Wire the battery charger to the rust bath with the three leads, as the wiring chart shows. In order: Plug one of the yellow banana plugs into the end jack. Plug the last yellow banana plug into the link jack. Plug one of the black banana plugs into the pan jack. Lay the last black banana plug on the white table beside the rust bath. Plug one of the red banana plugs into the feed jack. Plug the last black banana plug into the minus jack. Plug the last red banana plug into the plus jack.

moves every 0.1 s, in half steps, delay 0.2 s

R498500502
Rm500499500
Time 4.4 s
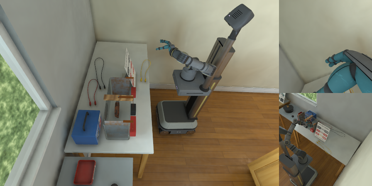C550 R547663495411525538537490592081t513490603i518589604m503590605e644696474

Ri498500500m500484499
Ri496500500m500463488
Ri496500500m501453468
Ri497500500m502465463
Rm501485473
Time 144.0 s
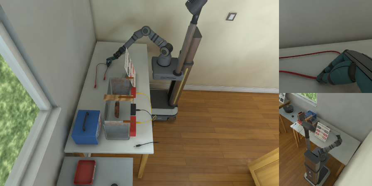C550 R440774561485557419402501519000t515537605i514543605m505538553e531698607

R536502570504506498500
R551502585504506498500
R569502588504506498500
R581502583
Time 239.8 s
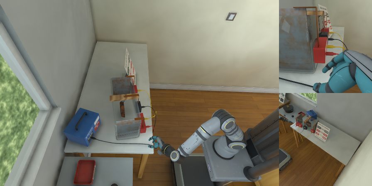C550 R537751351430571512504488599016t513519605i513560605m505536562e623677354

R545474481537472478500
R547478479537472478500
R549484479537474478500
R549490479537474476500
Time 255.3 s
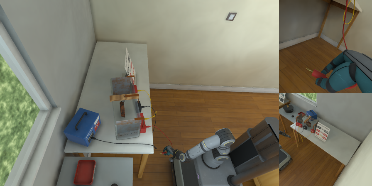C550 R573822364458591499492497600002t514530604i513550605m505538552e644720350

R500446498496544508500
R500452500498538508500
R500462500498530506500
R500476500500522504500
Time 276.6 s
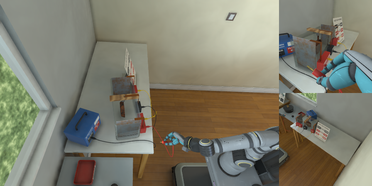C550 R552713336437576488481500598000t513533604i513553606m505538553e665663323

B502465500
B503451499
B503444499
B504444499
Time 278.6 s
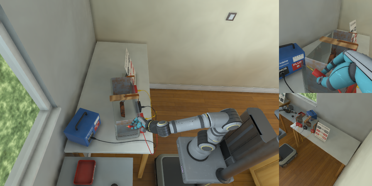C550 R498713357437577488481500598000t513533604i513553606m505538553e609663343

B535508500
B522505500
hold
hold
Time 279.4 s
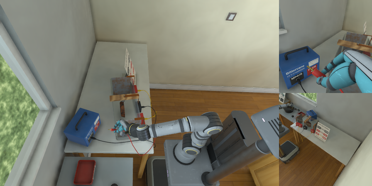C550 R481713353437576488481500598000t513533604i513553606m505538553e594663339

R496500502
R480504503500502496500
R456510505501504490500
R421518507501508484500
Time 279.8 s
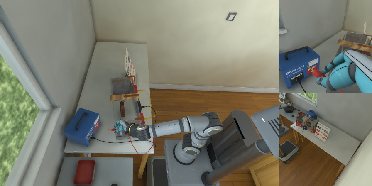C550 R479713353437577488482500598000t513533604i513553606m505538553e593663339

R395526511503510480500
R379536518504514476500t501516494i503484495
R378550524504518472500t501518492i503481493
R397568535502524470500t502521491i504479492
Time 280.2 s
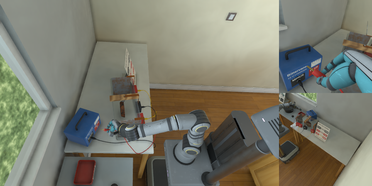C550 R466717354445583492487500599000t513533604i513553606m505538553e574666343

R425586545500530472500t502523489i504476490
R458598555500534474500t503525487i504474488
R486602561499534478500t505525487i501473487
R506602563499532480500t508525487
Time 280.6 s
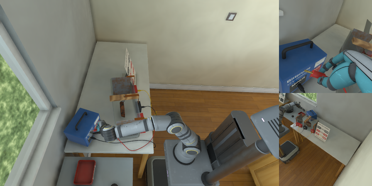C550 R452729361459591500502501600000t509534603i516553606m505538553e550679346

R514600561499530484500t509522490i503476490
R516598559499528486500t509515494i503484495
R516594557499524488500t508513495i502488496
R516590555499518488500i500487496
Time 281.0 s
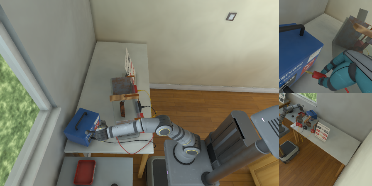C550 R453746371470595506520500598000t510533604i514553606m505538553e542688348

R515584553499514490500t503513495
R513572541498510494500
R510556531
R507536518
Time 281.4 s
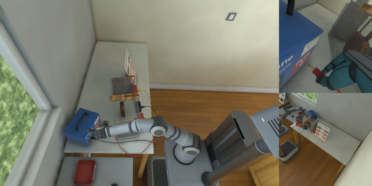C550 R456761379476597508529500596000t515533604i513554606m505538553e537695351

hold
hold
hold
hold
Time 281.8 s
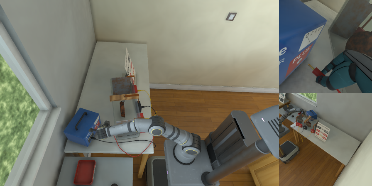C550 R456765382476597508530500595000t515533604i513554606m505538553e537696352

R496498502498496498500t499512495
R492498503498490496500
R488498505498486496500
R486498505498484496500
R486498505498484498500
R488498505498486498500
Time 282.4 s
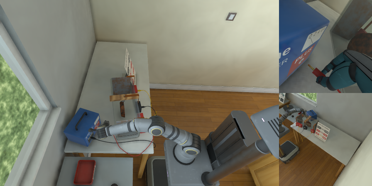C550 R455765382478597506525500597000t514533604i513554606m505538553e536697353

R492498505
R496498504
hold
hold
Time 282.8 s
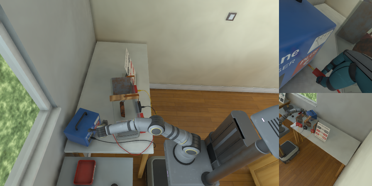C550 R453765383479598503518500598000t514533604i513554606m505538553e536697354

hold
R500500502
R498502504
R496502506
R492500503
R492498501
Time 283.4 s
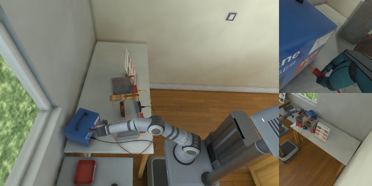C550 R453765383479598503518501598000t514533604i513554606m505538553e536698354

R494496500t499512495i503485495
R494498502
hold
hold
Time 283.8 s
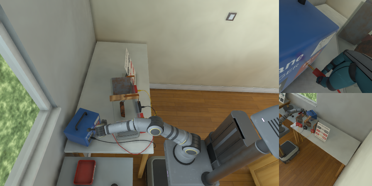C550 R452765383479598503518500598000t513533604i513553606m505538553e535699354

R496500502t501516494i502484494
Rt502518493i503481493
Rt503521491i504479492
Rt504523489i504476490
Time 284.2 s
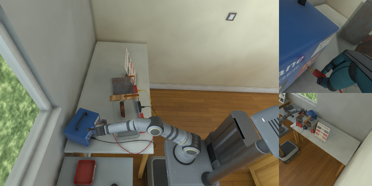C550 R452765384479598504518500598000t512533604i513553606m505538553e535700354

Rt504520491i499478491
Rt507511496i495487495
Rt510510497i498487496
Rt511511496
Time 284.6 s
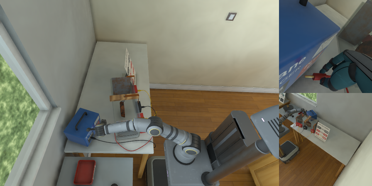C550 R451765384479598503518500598000t508534603i515552606m505538553e535700354

Rt508513495i500487496
hold
Rt506516494i502485495
R510502499t507514495i502488496
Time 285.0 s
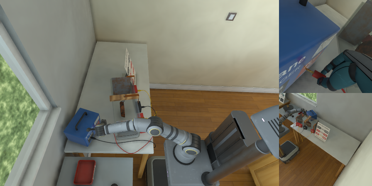C550 R451765383479598503518501598000t511532604i513553606m505538553e535700354

R522504493500502502500
R527510492502506504500
R523514491503512508500t502513495i502487496
R516520493503516512500
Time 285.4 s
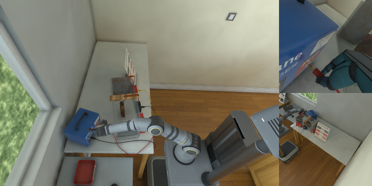C550 R454766383478597504519500598000t516533604i513553606m505538553e537697354

R512524495503520514500
R512526497503520514500
R510526497505520512500t498513495
R508524497505518512500
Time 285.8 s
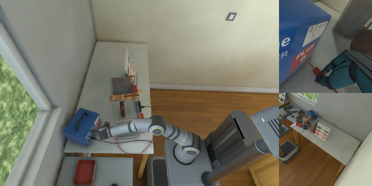C550 R456769382471595508529500596000t517533604i513553606m505538553e537696352

R508520497505514510500t499511496i502489497
R506514498503510508500t500504499i500495499
Rt501500500i500500499
Rt501499500i500501500
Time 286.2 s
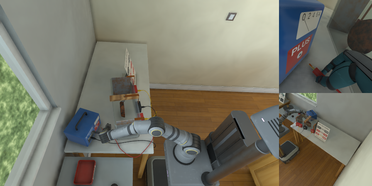C550 R457773382466593514537500593000t515533604i512554606m505538553e536696351

Rt501498500i500501500
Rt500498500i500502500
Rt500495500i500504500
Rt498493500i500504499m500500502
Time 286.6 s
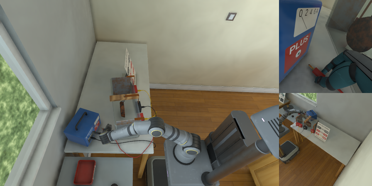C550 R457773381466593514538500593004t516530605i512556606m505538553e536696351

Ri500502499m500498506
Rt497496500i500499500m500499507
Ri500497500m500499506
Rm500501504
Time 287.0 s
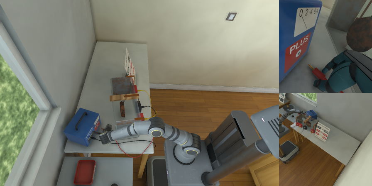C550 R457773381466593514538500593011t514524605i512559606m505536559e536696351

Rt499499500m500500502
Rm500500502
Rm500500501
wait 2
R500500502500506502500
R500500502502512506500
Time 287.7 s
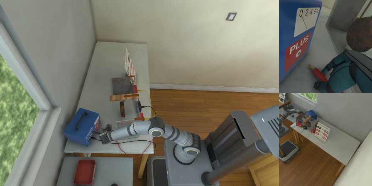C550 R457773381466593514538500593011t513523605i513556605m506536562e536696351

R500500502501520510500
R500500502503526512500
R500500504503528512500
R500502504503528512500
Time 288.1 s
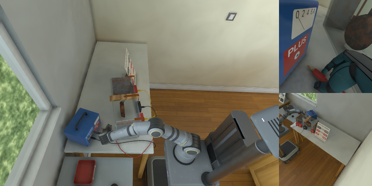C550 R457773382463591519548501588011t513523605i513556605m506536562e535698350

R500504504503520510500
R500510502502514506500
hold
hold
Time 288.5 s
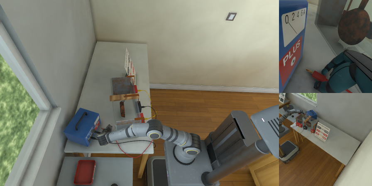C550 R457773383460588525557503582011t513523605i513556605m506536562e534700349

hold
Rt500506500i500496500
hold
Ri500496500
Rt500506500i500495500
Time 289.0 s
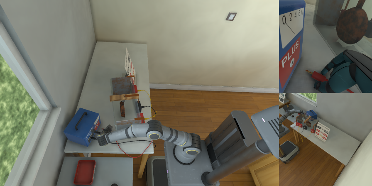C550 R457773383461588526558502581008t513525605i513555605m506536562e533701349

Rt500505500i501494500
Ri501494500
Rt500506498i501492498
Rt501516493i502483493m500500498
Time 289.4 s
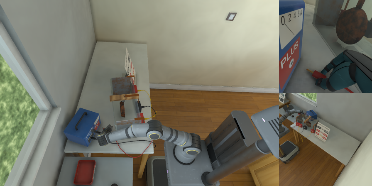C550 R457773383461588526558502581003t513530605i513553606m506536562e534701349

Rt502525488i504474487m500500497
Rt503526487i505473486
Ri505473487m500500497
R498504498m500500497
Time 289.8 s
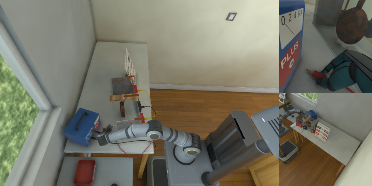C550 R457773383461588526558502581000t513532604i513552606m506536560e533701349

R498502498
Rm500500497
R498502500
hold
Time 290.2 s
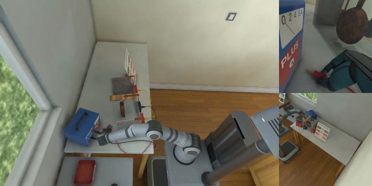C550 R457773383461588526558502581000t513532604i513552606m506536557e534701349

Rt504525488m500500498
hold
R498500500500498500500
R498496500500494500500m500501499
R494490500502488498500
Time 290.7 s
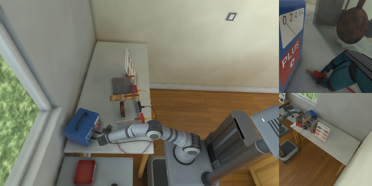C550 R457773383461588525558503581000t513532604i513552606m506537554e534701349

R494484502504482496500t502518492i503480491m500501499
R492478501506478496500t502511496i502487495
R490476503506476496500i500486495
R490474503506476496500i497487495
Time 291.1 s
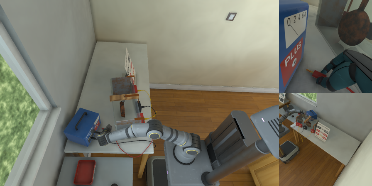C550 R456772383460588524553501585000t512532604i518551606m506538553e535699349

R490474503506476494500t504513496e511478493
R490476501506476494500
R492478499506478496500i501488496
R494484502504482496500
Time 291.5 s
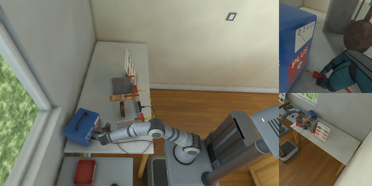C550 R454768383459589522541496591002t513530605i513551605m506538553e536695348

R496488502
hold
hold
hold
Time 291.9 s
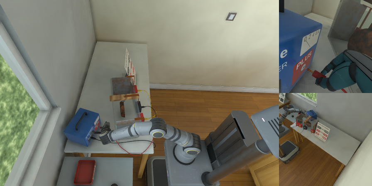C550 R453765383459589520532493595002t514530605i513551605m506538552e537693348

hold
R498498500500494502500
R496498502500488502500
R496498502
R494500504
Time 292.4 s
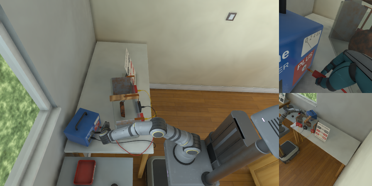C550 R453765383458589519529493595002t514530605i513551605m506538552e538693348

R494500504
R494500504
R496498502
R496498500
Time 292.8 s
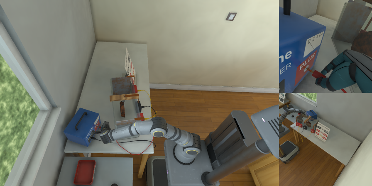C550 R452765383457589518527494596002t514530605i513551605m506538552e538693349

hold
R498500502
hold
hold
